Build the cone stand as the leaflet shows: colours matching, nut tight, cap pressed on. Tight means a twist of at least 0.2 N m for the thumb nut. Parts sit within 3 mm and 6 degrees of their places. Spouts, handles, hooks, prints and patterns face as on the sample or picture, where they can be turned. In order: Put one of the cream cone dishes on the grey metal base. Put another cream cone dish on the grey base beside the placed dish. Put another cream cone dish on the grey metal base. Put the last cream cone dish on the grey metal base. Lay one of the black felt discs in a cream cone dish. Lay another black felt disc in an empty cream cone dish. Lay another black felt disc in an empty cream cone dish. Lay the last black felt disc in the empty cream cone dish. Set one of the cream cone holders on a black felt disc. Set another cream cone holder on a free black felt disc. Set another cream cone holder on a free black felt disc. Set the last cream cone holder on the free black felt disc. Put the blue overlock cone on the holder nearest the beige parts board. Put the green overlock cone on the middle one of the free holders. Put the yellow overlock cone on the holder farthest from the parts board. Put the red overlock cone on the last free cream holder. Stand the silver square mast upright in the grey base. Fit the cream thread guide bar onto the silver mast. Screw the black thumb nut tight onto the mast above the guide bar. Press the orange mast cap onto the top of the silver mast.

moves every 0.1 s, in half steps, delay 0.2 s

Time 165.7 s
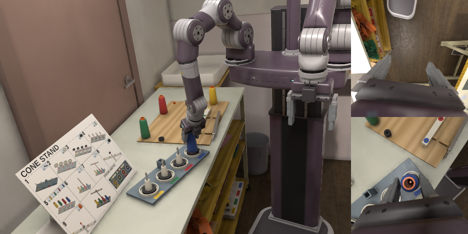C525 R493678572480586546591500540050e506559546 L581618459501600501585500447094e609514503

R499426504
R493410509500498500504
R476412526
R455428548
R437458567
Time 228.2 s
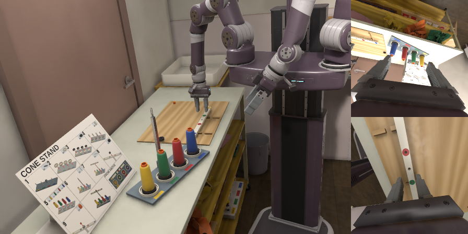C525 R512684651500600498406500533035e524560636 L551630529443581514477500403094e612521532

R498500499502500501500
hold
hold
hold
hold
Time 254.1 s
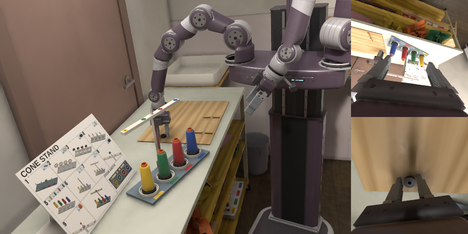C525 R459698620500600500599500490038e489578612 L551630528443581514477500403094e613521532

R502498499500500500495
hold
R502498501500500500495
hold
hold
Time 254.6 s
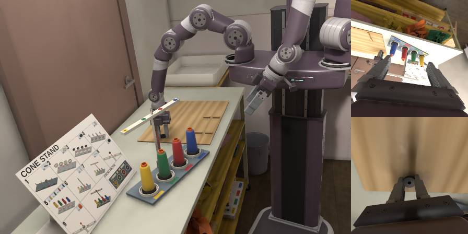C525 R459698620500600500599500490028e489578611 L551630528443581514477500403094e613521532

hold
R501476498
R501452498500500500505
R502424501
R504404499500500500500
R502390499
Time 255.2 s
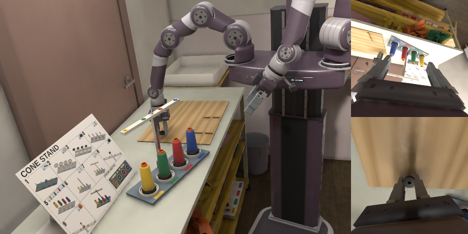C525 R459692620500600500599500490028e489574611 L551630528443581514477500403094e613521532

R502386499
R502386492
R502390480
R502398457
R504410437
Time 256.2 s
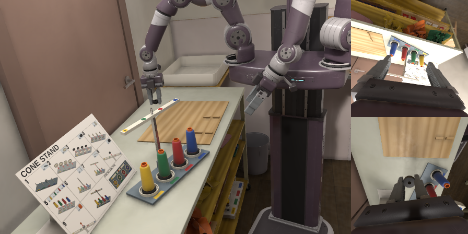C525 R459642599499600501599501489028e503532597 L551630528443581513477500403094e613521532

R504448397
R504448397
R502448397
R503448395
R505450395
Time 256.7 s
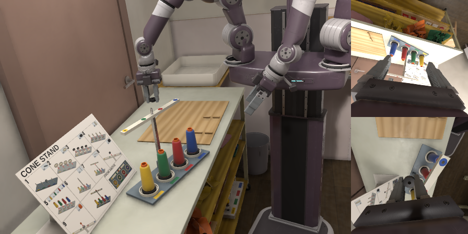C525 R460629572500600501599500490028e510525584 L551630528443581513477500403094e613521533

R504454399
R504464405
R505492433
R502518463
R502518486
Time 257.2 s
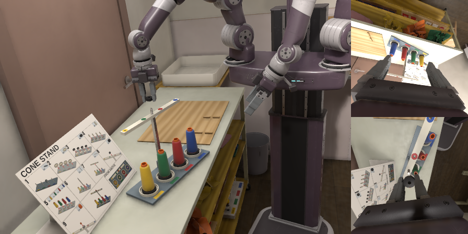C525 R461618546500600500599500490028e513523573 L551630528443581513477500403094e613521533

hold
hold
R504498501
hold
hold
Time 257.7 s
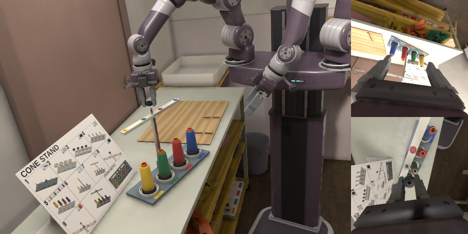C525 R461621544500600500599500490028e511525570 L551630528443581514477500403094e613521533

hold
hold
hold
hold
hold
R504498501
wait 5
R502500513
R503504526
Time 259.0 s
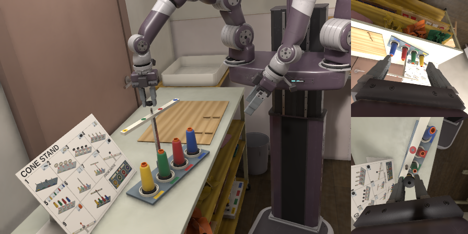C525 R461622544500600500599500490028e511525570 L551630528443581514477500403094e613521533

R503508532
R502510528
R501508517
R502508507
R504508501
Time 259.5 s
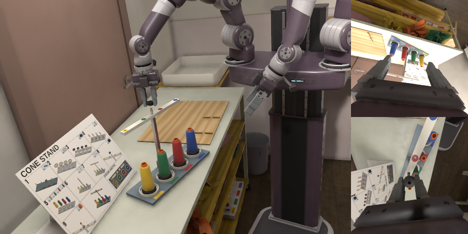C525 R461624550500600499599500490028e511525572 L551630528443581514477500403094e613521533

R502508501
R502508501
R504508501
R504510501
R504508499
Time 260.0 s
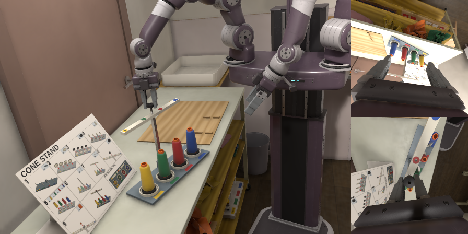C525 R460627550500600500599500490028e510526572 L551630528443581514477500403094e613521533

R504508501
hold
R502510501
hold
hold
R504498501
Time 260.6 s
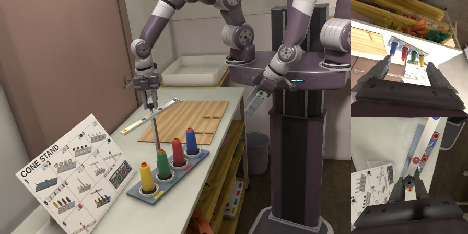C525 R461627550500600499599500490028e510526572 L551630528443581514477500403094e613521533

R502486499
R500476485
R503474474
R504482470
R505490474
R504496485
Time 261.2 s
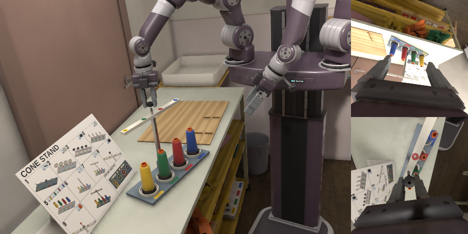C525 R461624547500600500599500490028e511525571 L551630528443581514477500403094e613521533

hold
hold
hold
hold
hold
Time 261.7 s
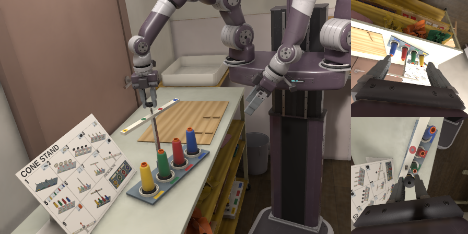C525 R461623543500600500599500490028e511525570 L551630528443581514477500403094e613521533

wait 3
R502500515
R501502527
R499504531
R501506527
R501506517502500501500
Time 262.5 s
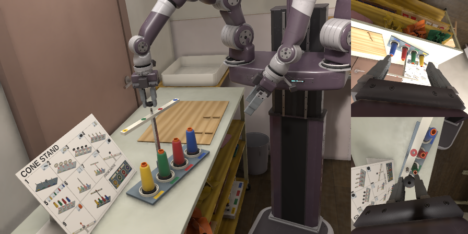C525 R461623546500600499599500490028e511525571 L551630528443581514477500403094e613521533

R502506507
R504508501
R504508499
R502508499
R502508501
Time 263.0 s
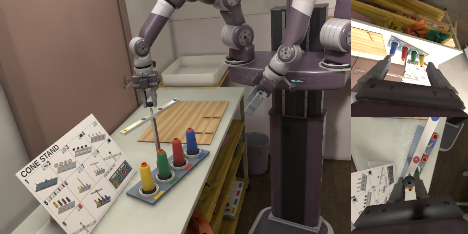C525 R460626550500600500599500490028e510526572 L551630528443581514477500403094e613521533

R504510501
R504508501
hold
R502500501
hold
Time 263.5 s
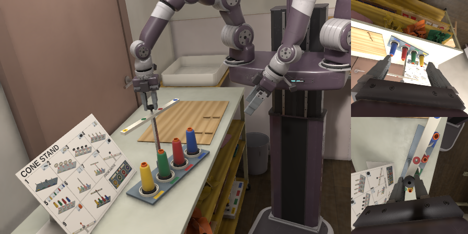C525 R460628550500600500599500490028e509527572 L551630528443581514477500403094e613521533

hold
R504504501
R504512501
R502516499
R502514499500506500500
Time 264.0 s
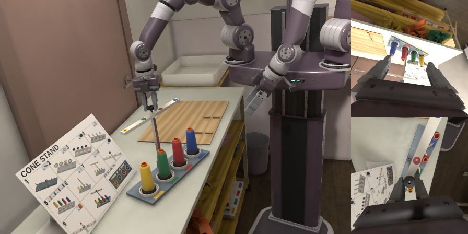C525 R460629550500600500599500490028e509527572 L551630528443581514477500403094e613521533

R502508501500544500500
R504500501499584502500
R504498501499602502500
R502498501499606502500
R502498501499606502500
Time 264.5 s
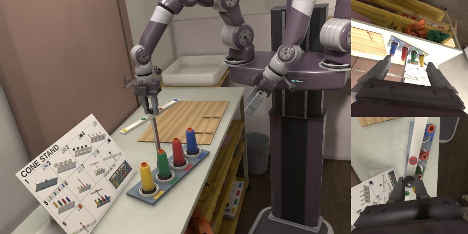C525 R460632550500600500591500460028e508529571 L551630528443581514477500403094e613521533

R502498501501606502500
R502498501502608501500
R501498502500608500500
R503498503500606500500
R504498501502606501500
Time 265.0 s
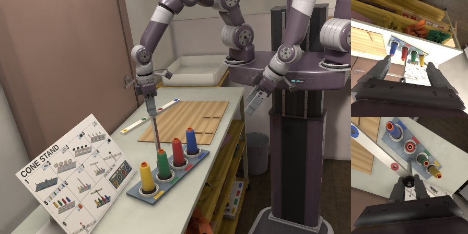C525 R460633550500600500518500402028e508529571 L551630528443581514477500403094e613521533

R504498501502608501500
R504498501500608500500
R504498501500606500500
R504498501500606500500
R504498501500608500500
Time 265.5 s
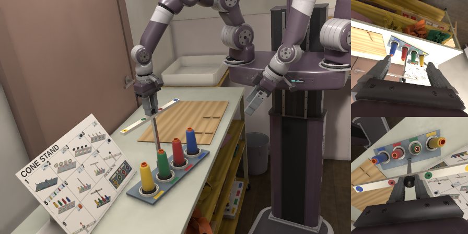C525 R460633550500600500428500431028e507529571 L551630528443581514477500403094e613521533

R502498501500608500500e502504501
R502498501500608500500
R504498501500608500500
R502498501500606500500
R502498501502600501500
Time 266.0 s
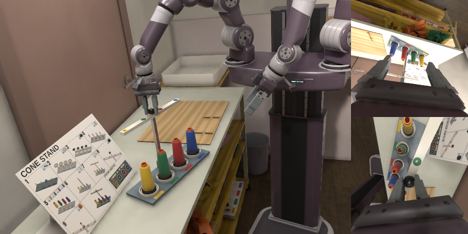C525 R460633550500600500402500522028e508529571 L551630528443581514477500403094e613521533

R502498501502564501500
hold
hold
R504498501
R504498501499502502511
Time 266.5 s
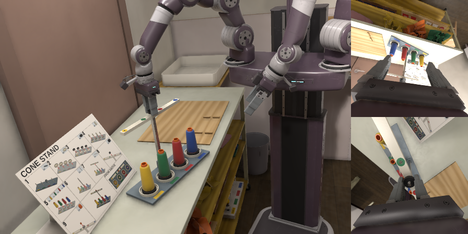C525 R460633550500600500438500578028e507529571 L551630528443581514477500403094e613521533

hold
hold
hold
R502498501500492500500
R502498501500454500500
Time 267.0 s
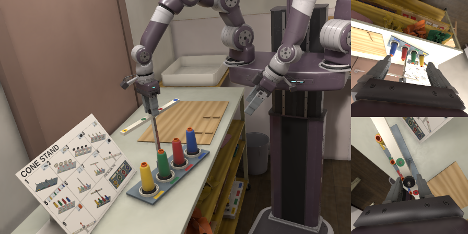C525 R460633550500600500439500579039e508529571 L551630528443581514477500403094e613521533

R502498501500412500500
R504498501500392500500
R504498501500388500500
R502496499500388500500
R502496499500388500500
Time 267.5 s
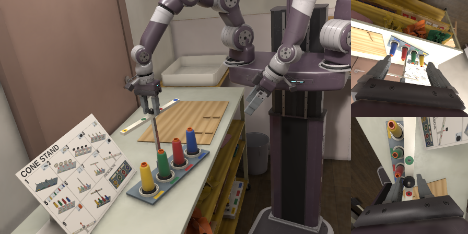C525 R460633550500600500407500537039e507529571 L551630528443581514477500403094e613521533

R504498501500388500500
R504498501500388500500
R502498501500388500500
R502498501500388500500
R504498501500388500500
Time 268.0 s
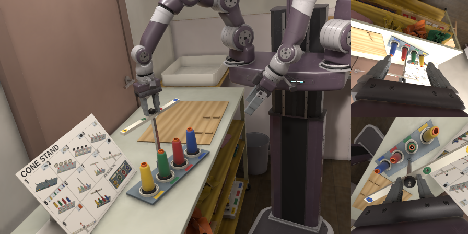C525 R460633550500600500421500439039e507529571 L551630528443581514477500403094e613521533

R504498501500388500500
R502498501500388500500
R502498501500388500500
R502498501500388500500
R504498501500388500500
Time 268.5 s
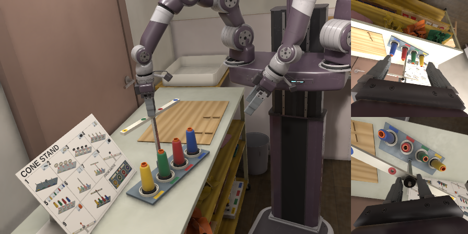C525 R460633550500600500512500401039e507529571 L551630528443581514477500403094e613521533

R504498501500388500500
R502496501500386500500
R502498501500386500500
R504498501500388500500
R504498501500388500500
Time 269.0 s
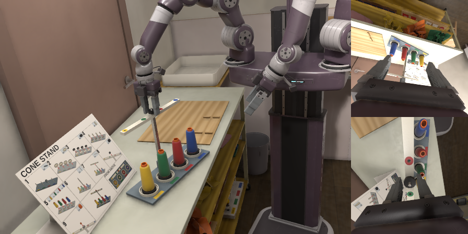C525 R460633550500600500592500460039e507529571 L551630528443581514477500403094e613521533

R502496499499388502500
R502498499499388502500
R504498501500388500500
R504498501500388500500
R502498501500388500500
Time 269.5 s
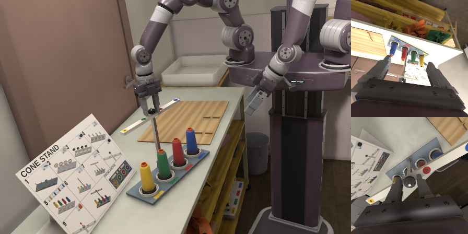C525 R460633550500600500581500558039e507528571 L551630528443581514477500403094e613521533

R502498501500388500500
R504498501500396500500
R504496501500434500500
hold
R502498501499496502500
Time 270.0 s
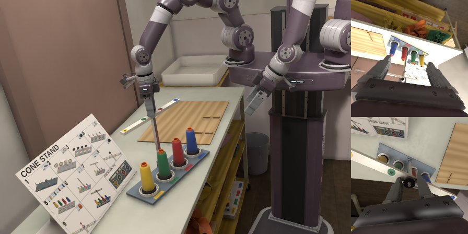C525 R460633550500600500494500600039e507529571 L551630528443581514477500403094e613521533

R502498501499500502495
hold
R504498501500500500495
hold
R504498501500500500495
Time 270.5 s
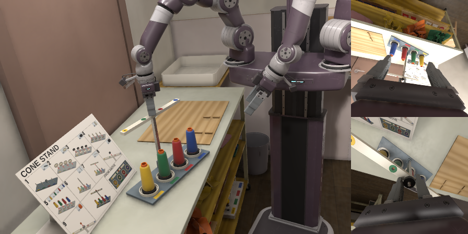C525 R460633550500600500483500599034e507528571 L551630528443581514477500403094e613521533

hold
R502498501500508500500
R502498501500546500500
R502498501500588500500
R504498499500608500500
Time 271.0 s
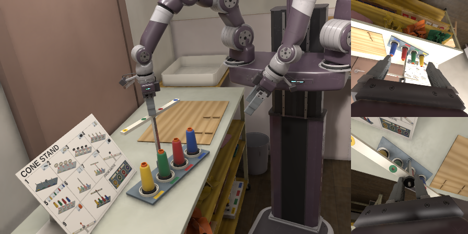C525 R460633550500600500485500599028e507528571 L551630528443581514477500403094e613521533

R504498499500612500500
R502498501500614500500
R502498501500614500500
R502498501499612502500
R502498501499612502500
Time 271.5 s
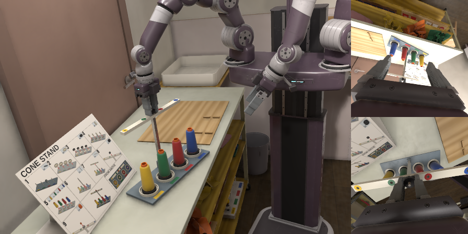C525 R460633550500600500570500571028e507528571 L551630528443581514477500403094e613521533

R502498501500612500500
R502498501500612500500
R502498501501612502500
R502498501501614502500
R502498501500614500500
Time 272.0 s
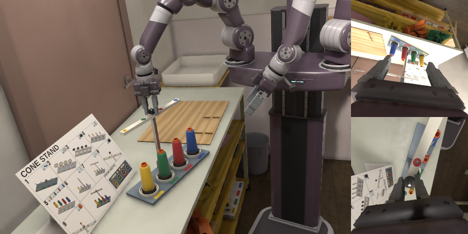C525 R460633550500600500597499476028e507528571 L551630528443581514477500403094e613521533

R502498501499612502500
R502498501499612502500
R502498501502612501500
R502498501502612501500
R504498501501612502500
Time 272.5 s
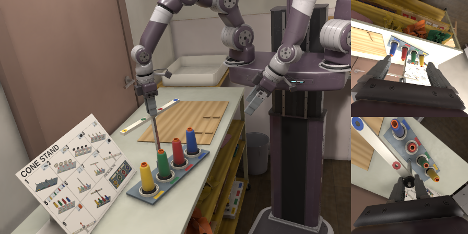C525 R460633550500600500529500404028e507528571 L551630528443581514477500403094e613521533

R503498503501614502500
R503498503500614500500
R504498501500612500500
R504498501500612500500
R504498501500612500500
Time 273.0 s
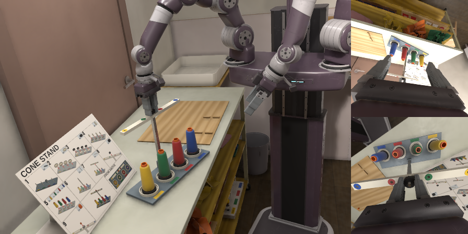C525 R460633550500600500432500426028e507528571 L551630528443581514477500403094e613521533

R502498501500612500500
R502498501500614500500
R504498501500614500500
R504498501500612500500
R504498501500604500500
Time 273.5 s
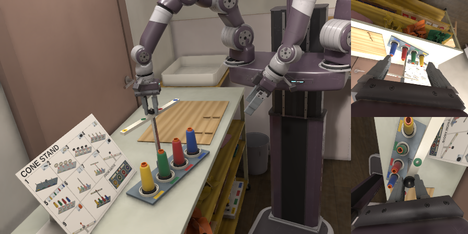C525 R460633550500600500402500521028e506528571 L551630528443581514477500403094e613521533

R502498501500566500500
R502498501502526501500
hold
hold
R504498501500500500510
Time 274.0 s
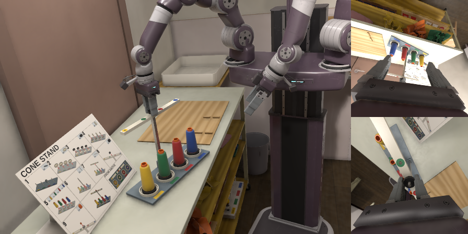C525 R460633550500600500439500579028e506528571 L551630528443581514477500403094e613521533

hold
hold
hold
R502498501499492502500
R502498501500456500500
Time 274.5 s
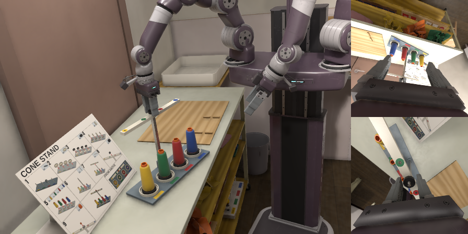C525 R460633550500600500440500580038e506528571 L551630528443581514477500403094e613521533

R504498501500418500500
R504498501500400500500
R502498501500396500500
R502498499500394500500
R502498499500394500500
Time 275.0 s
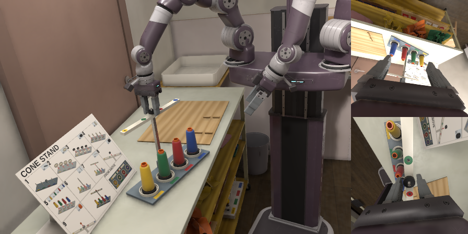C525 R460633550500600500409500541038e506528571 L551630528443581514477500403094e613521533

R504496501500394500500
R504496501500396500500
R502498501500396500500
R502498501500394500500
R502498501500394500500
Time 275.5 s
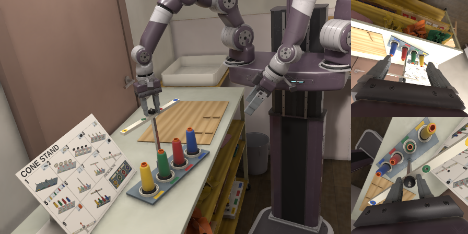C525 R460633550500600500415500448038e506528571 L551630528443581514477500403094e613521533

R504498501500396500500
R504498501501396498500
R502496501500394500500
R502498501500394500500
R504498501500396500500
